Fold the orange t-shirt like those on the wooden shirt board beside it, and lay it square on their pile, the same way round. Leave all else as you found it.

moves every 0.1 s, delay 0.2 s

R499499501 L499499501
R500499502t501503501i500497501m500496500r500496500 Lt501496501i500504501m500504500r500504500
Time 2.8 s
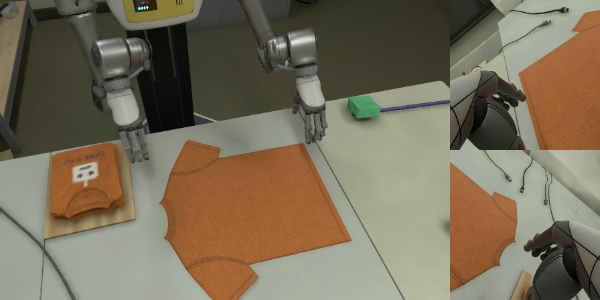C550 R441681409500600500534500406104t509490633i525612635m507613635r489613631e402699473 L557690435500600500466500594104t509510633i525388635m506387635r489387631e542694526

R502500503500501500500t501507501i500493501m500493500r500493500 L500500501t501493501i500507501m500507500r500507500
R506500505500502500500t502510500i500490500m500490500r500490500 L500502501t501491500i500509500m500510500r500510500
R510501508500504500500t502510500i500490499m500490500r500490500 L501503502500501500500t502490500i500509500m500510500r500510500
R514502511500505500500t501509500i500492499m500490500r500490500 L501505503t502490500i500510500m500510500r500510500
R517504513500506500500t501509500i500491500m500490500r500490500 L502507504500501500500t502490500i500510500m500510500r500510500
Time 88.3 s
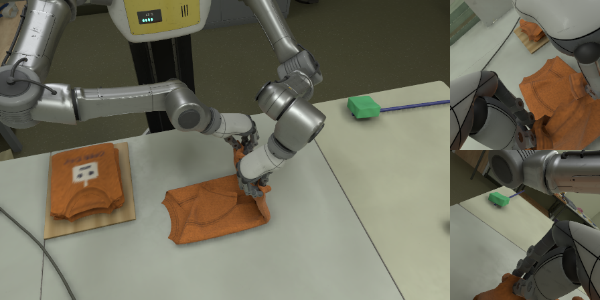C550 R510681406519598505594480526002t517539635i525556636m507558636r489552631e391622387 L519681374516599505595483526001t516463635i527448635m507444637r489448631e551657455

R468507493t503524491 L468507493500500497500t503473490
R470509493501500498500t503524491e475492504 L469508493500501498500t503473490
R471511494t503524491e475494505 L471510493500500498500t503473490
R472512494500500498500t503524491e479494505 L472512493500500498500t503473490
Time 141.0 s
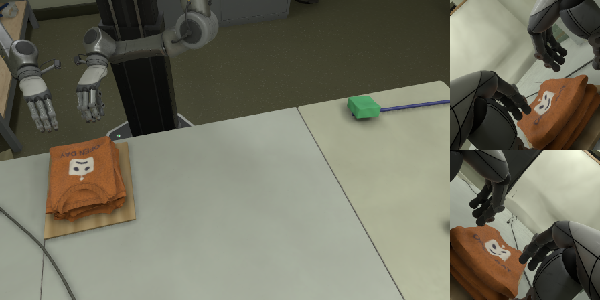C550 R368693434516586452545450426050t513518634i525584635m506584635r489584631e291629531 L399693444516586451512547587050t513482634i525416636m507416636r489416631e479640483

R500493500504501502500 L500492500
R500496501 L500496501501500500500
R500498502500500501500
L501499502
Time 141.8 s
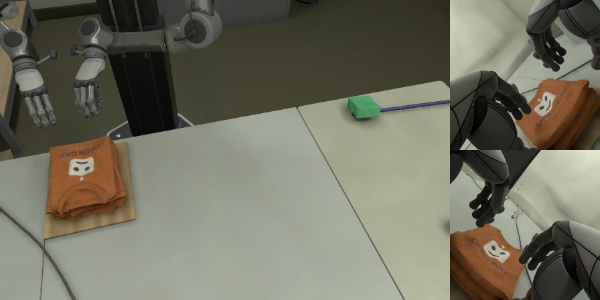C550 R368687434513591460546458422050t513518634i525584635m506584635r489584631e286626527 L399687445513590459511539591050t513482634i525416636m507416636r489416631e482640482

hold
hold
R502500501
hold
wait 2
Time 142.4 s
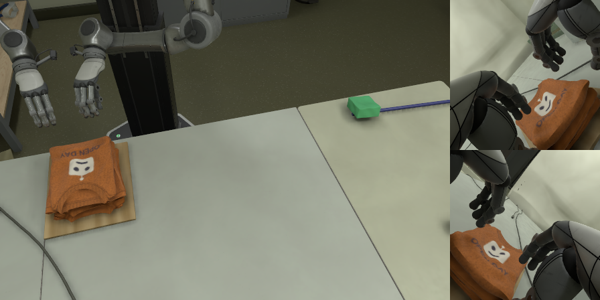C550 R368687434513591460546458422050t513518634i525584635m506584635r489584631e287626527 L399687445513590459511539591050t513482634i525416636m507416636r489416631e482640482

R500498501t499497500i500503500m500504500r500504500 L502498501t500503500i500497500m500497500r500497500
R500497501t499493500i500507500m500507500r500507500 L502497501501500501500t499506500i500494500m500494500r500493500
R500494501501501500500t498490500i500510500m500510500r500510500 L503495501t498509500i500491500m500491500r500490500
R500492500502501500500t498490500i500510500m500510500r500510500 L503493502501500501500t498511500i500490500m500490500r500490500e503498496
R499489500502502500500t498490500i500510500m500511500r500511500 L504490502502500501500t498511500i500489500m500489500r500490500e505497495
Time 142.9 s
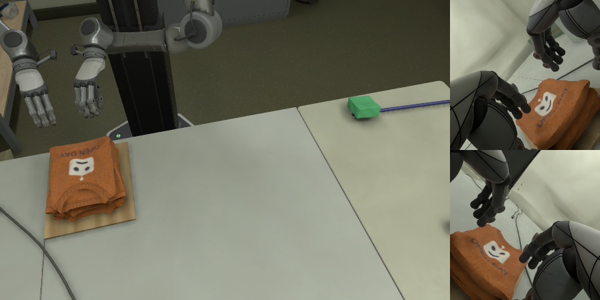C550 R368687434513591460546458422057t513515634i525587635m506588635r489588631e286626527 L399687445513591460511539591056t513485634i525413636m507413636r489413631e482640482

R499488501503502500500t498490499i500510500m500511500r500510500 L505488502503500502500t498511500i500489500m500489500r500490500
R499485501503502500500t498489499i500510500m500511500r500510500 L506485502503500502500t498510500i500490500m500490500r500489500
R498483501504502501500t498489499i500510500m500510500r500509500 L507483503503500503500t498510499i500493500m500490499r500490500
R497481501504503501500m500507500r500508500 L507482503503500503500t499508499i500493499m500492500r500492500
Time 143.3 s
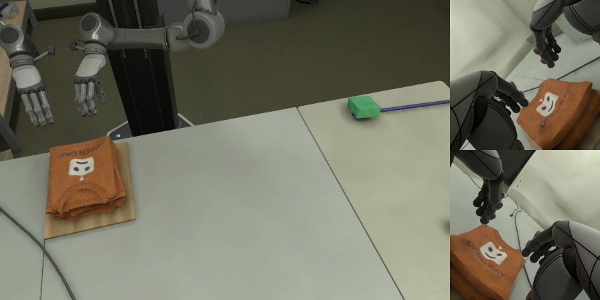C550 R368684434513592462545460420080t511503634i525600635m506600635r489600631e283623524 L400684445512592462511537592080t511497634i525401636m507401636r489401631e484639481

R498481501505503501500i499503500m500504500 L507481503504500503500m500495500e510496497
R498481501505503501500t500499500 L507481503504500503500e509496496
R497480501505503501500 L508480503504500503500e509496497
R497480501504504500500 L508481503504500502500e509497498
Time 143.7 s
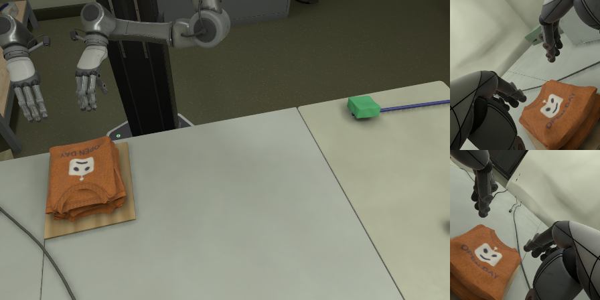C550 R366676435511594468542466416104t509490633i525612635m506612635r489613632e279619519 L402676447507594467509532594104t509510633i525389635m507388636r488388632e489637481

R498480501504504500500 L508481503504500502500e508497498
R498482501504503501500 L507482503503500503500e508497498
R498482500504502501500 L506482503503500503500
R498484500504502500500 L506484503503500502500
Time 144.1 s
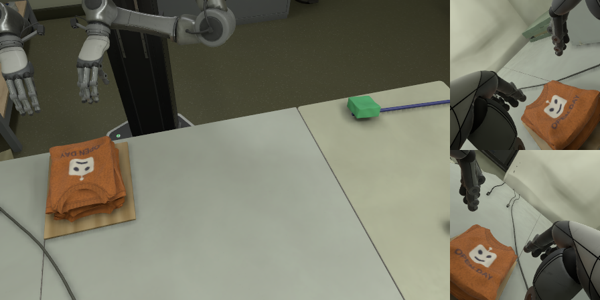C550 R365669435509596473537472411104t509490633i524610635m506613635r489613632e276616514 L405669448503596473508526596104t509510633i525388635m507388636r488387632e493636480

R498486500503502500500 L506487503503500502500
R499489501502502501500 L505489502
R500491502502502501500 L503491502501500501500
R500494501 L502494502501500501500
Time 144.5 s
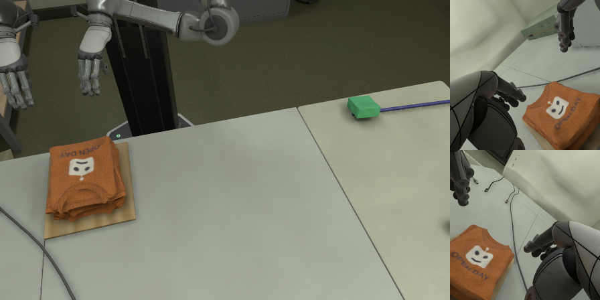C550 R363662435508597478535477409104t509490633i524610635m506613635r489613632e273613510 L407662449500597477507523597104t509510633i525388635m507388636r488387632e495635480

R500496501 L502496502
hold
R501498501500500500500
hold
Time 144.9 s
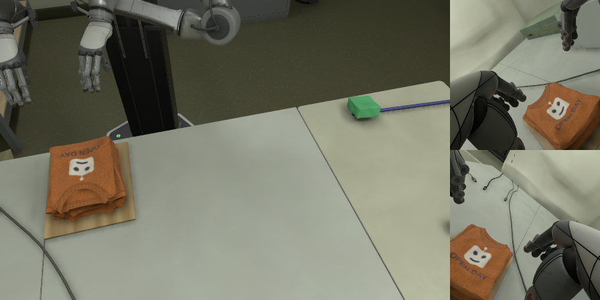C550 R363660435507598480533479408104t509490633i524610635m506613635r489613632e273612509 L408660449498598479507521597104t509510633i525388635m507388636r488387632e496635480

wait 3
L501500501
L502500501
hold
hold
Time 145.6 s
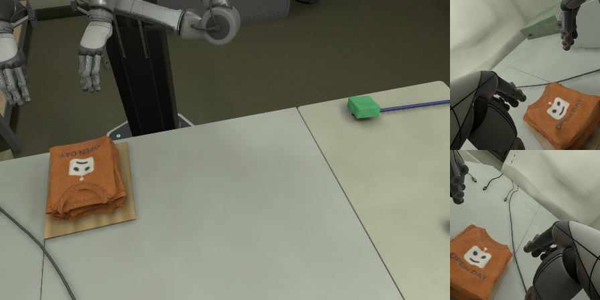C550 R363660435507598480533479408104t509490633i524610635m506613635r489613632e273612509 L408660449498598479507521597104t509510633i525388635m507388636r488387632e496635480

hold
hold
hold
hold
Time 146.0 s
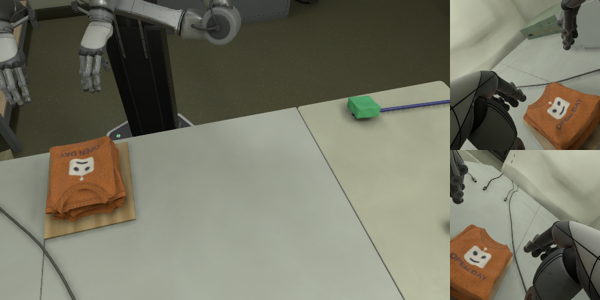C550 R363660435507598480533479408104t509490633i524610635m506613635r489613632e273612509 L408660449498598479507521597104t509510633i525388635m507388636r488387632e496635480

hold
hold
hold
hold
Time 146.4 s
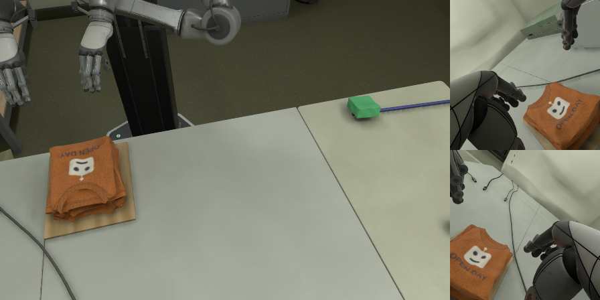C550 R363660435507598480533479408104t509490633i524610635m506613635r489613632e273612509 L408660449498598479507521597104t509510633i525388635m507388636r488387632e496635480

done
